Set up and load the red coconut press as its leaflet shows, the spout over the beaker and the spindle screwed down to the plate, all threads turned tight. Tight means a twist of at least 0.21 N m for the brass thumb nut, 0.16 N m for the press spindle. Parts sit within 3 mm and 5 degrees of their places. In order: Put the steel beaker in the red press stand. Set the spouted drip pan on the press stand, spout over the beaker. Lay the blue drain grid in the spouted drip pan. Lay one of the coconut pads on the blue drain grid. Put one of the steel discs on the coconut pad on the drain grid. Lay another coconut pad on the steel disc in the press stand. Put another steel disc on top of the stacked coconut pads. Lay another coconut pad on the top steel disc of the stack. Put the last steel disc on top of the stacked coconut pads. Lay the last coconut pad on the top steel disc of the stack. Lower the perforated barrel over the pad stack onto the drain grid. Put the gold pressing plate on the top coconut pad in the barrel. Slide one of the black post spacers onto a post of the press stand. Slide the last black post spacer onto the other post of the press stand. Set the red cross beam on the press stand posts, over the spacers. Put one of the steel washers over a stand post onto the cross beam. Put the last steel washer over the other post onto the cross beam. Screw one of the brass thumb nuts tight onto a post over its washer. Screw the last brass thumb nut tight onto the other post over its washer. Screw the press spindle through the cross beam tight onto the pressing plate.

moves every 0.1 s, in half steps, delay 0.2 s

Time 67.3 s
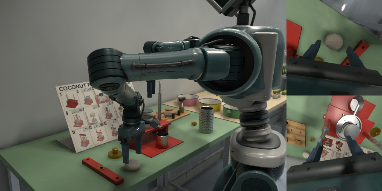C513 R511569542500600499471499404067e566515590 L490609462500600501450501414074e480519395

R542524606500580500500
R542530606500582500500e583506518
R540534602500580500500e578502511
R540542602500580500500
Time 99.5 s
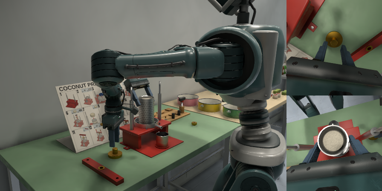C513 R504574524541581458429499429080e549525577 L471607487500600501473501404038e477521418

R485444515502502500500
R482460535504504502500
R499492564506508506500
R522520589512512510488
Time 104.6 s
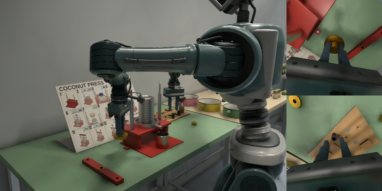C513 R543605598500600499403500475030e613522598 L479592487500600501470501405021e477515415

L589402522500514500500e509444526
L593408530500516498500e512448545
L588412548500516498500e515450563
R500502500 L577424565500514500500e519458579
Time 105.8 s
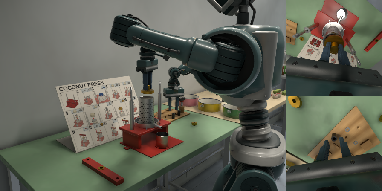C513 R543606598500600499403500475030e613523598 L505559524500600500449500414021e487496450

hold
L498498500
hold
L500500500
L500506500
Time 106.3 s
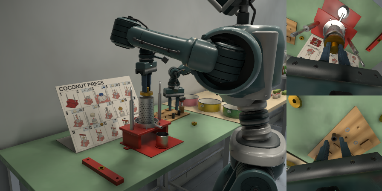C513 R543606598500600499403500475030e613523598 L504560525500600501449501414021e487498451

L500514500
L500518500
L500516500
L500514500
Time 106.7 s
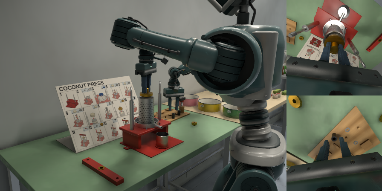C513 R543606598500600499403500475030e613523598 L504562525500600501449501414021e487499451

L500512500
L500508500
hold
hold
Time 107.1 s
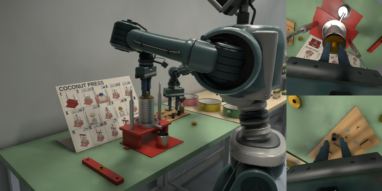C513 R543606598500600499403500475030e613523598 L504566525500600501449501414021e487501452

L500500500500500500510
hold
hold
hold
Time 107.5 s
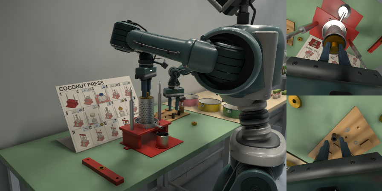C513 R543606598500600499403500475030e613523598 L504566525500600501449501414027e487501452

L500492498
L500476498
L505464484500496500500
L510462458500492500500
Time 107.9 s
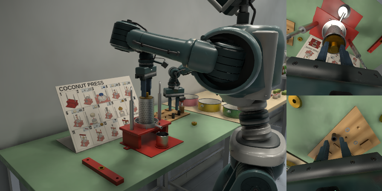C513 R543606598500600499403500475030e613523598 L504565525500600501449501414031e487501452

L507474428500474500500
L496494408500448500500
L484510405500426500503
L474522415500416498500e483490417
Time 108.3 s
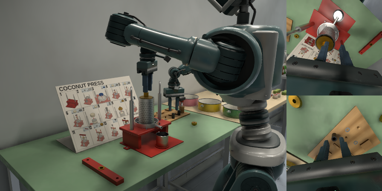C513 R543606598500600499403500475030e613523598 L505558514499600501462501407031e485496444

L469530427500414498500e489496427
L467534437498414498500e493500440
L466534447498416500503
L466534451500416500500
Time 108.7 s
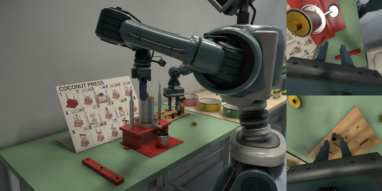C513 R543606598500600499403500475030e613523598 L500563497500600501522501402034e481494426

L466538453500416500500
L464538454500414500500
L462538458500414500504e500510462
L462540458500414500500e502508464
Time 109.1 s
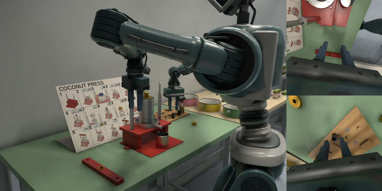C513 R543606598500600499403500475030e613523598 L492571486500600501575501434037e480496415

L462542458500416500500
L462544458500414500500
L460548458500414500505
L456550456500416500500
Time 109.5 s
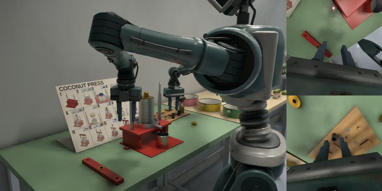C513 R543606598500600499403500475030e613523598 L484580477500600501600500491041e480498407

L452558452500418500500
L444568448500418500500e501530474
L444576446500436500500
L446580446500464500500e503550470
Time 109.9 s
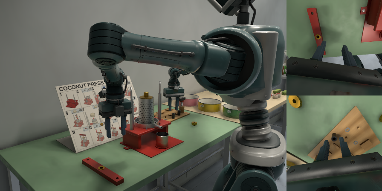C513 R543606598500600499403500475030e613523598 L474592467500600501586500551046e480504399

L456574452500486502500e503558476
L471556469
L489530486
L496512494
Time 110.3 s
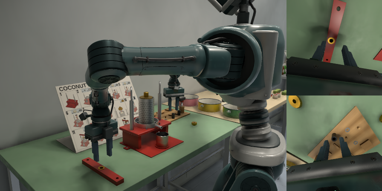C513 R543606598500600499403500475030e613523598 L463608457500600501571500571046e480514393

L500502500500500500500
L500500500
hold
R500504500
R500512500
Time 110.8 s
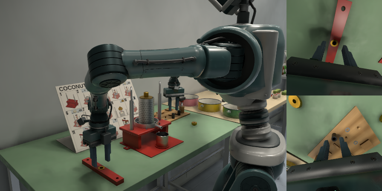C513 R543606598500600499403500475030e613523598 L462611455499600501571500570046e481516393

R500522500
R500532500
R500536500
R500528500
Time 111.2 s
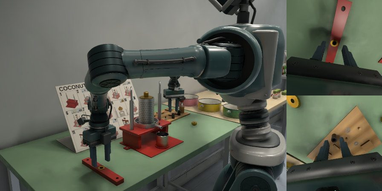C513 R543608598500600499403500475030e612524598 L462610455499600501571500570046e481516393

R502518500
hold
hold
R498498500500500500480
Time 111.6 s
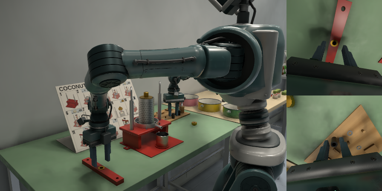C513 R543614598500600499403500475030e610525598 L462610456499600501571500570046e481516393

hold
hold
hold
hold
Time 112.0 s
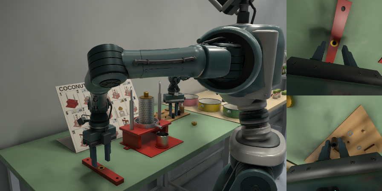C513 R543614598500600499403500475018e610525598 L462610456499600501571500570046e481516393

R500500500500500500493
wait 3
R500486500
R498468496
R491444478500496500500
R482424457500492502500
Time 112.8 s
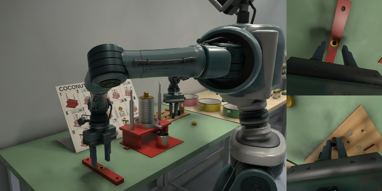C513 R543613598500600499403500475017e611525598 L462610456499600501571500570046e481516393

R476410443500484500500
R475404437500474498500e486476505
R475404435500466498500
R473404435500462500500
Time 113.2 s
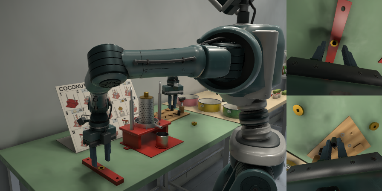C513 R540598590499600500405499469017e612522598 L462610456499600501571500570046e481516393

R473404433498458500500
R473406435498458498500
R473406433500458498500
R473408431500460500500
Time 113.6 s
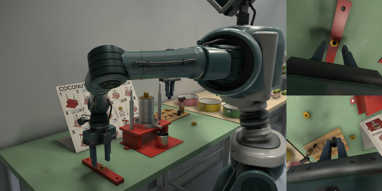C513 R534577576499600500417499444017e606517599 L462610456499600501571500570046e481517393

R473410429500462500500
R471412429498466500500
R467414423498474500500e425454483
R467424423500484500500
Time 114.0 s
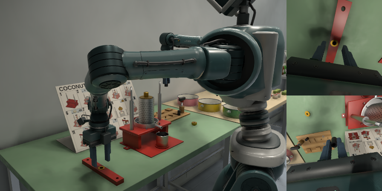C513 R529557562500600500438500422017e594511598 L462610456499600501571500570046e481517393

R469448427500492500500
R475476437
R484502459
R493520482500500500500
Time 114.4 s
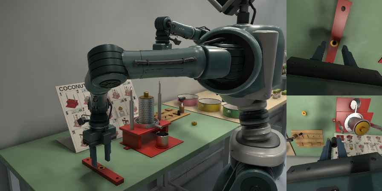C513 R522541545500600500450500414017e578503593 L462610455499600501571500570046e481517393

R498520496
hold
hold
hold
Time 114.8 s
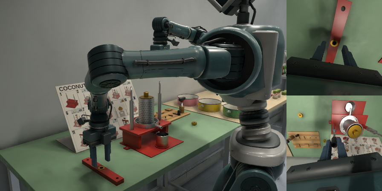C513 R520543540500600500450500413017e572503591 L462610456499600501571500570046e481517393

R500510500
R500520500
R500524502
R500524502
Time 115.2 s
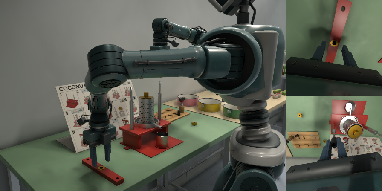C513 R520545540500600500450500413017e572503591 L462610456499600501571500570046e481517393

R500524500
R500524500
R500534500
R500544500
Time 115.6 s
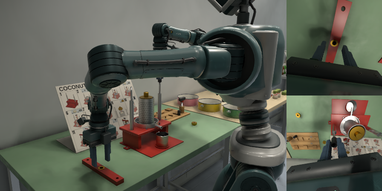C513 R520550540500600500450500413017e572506592 L462610456499600501571500570046e481517393

R502550500e502516502
R500546500e502514502
R500534500e502512502
R500522500
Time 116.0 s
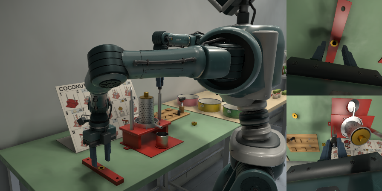C513 R520559540501600500450500414016e573509593 L462610456499600501571500570046e481516393

R500510500
R500504500
hold
hold
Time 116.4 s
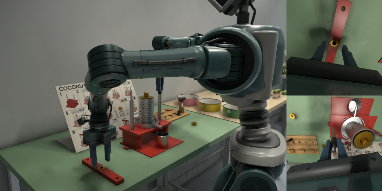C513 R520564540500600500450500414016e573511593 L462610456499600501571500570046e481517393

R500500500500500500510
hold
hold
hold
R500496500
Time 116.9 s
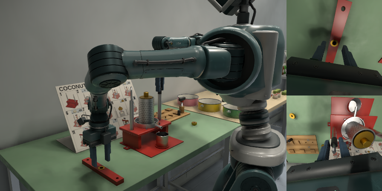C513 R520564540500600500450500414026e573511593 L462610456499600501571500570046e481517393

R500482500
R500466500
R500446500
R502436506
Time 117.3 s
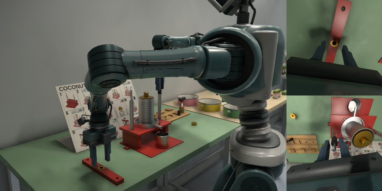C513 R520561540500600500450500414026e573511593 L462610456499600501571500570046e481517393

R511442524500506500500
R522460547498518500500
R528486559498544500500
R529508563500570500500
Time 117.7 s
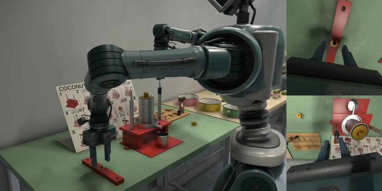C513 R521549543500600499447500415026e575506593 L462611455499600501571500570046e481517393

R528520557502580500500e561504515
R524524551500584500500
R520524545500584500500
R518528543500586498500
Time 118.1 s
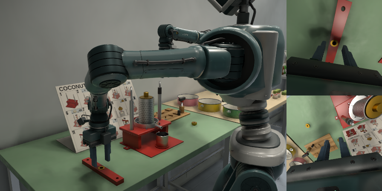C513 R527551556500600499413499451026e588507597 L462611456499600501571500570046e481517393

R518528537500584498500
R517526535500586500500
R517524535500586500500
R515526535502586500500
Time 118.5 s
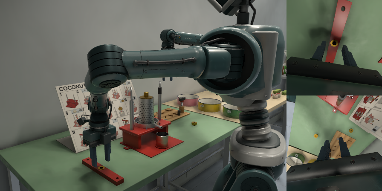C513 R531557565500600499401501512026e597510598 L462610456499600501571500570046e481517393

R515528533502586500500e528502499
R515526531500584500500
R515524531500584502500
R515526531500586500500
